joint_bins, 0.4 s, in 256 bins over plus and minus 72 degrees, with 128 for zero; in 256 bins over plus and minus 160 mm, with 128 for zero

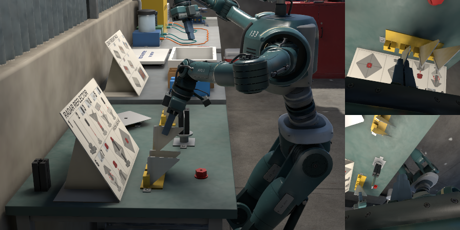R joints 116 62 -87 106 -49 109 101, 344 -248 354, -24 25 -94, -71 -70 0, 0. L joints 98 72 -106 133 65 -72 66, 405 269 137, 39 0 -92, -1 100 0, 1. Torso joints 385. Base. Camera 260 1831 664, 8 -95 -29, -100 -7 -2

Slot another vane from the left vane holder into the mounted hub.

128 128 128 128 128 128 128 0 139 106 135 140 143 112 159 0 128 128 128 128
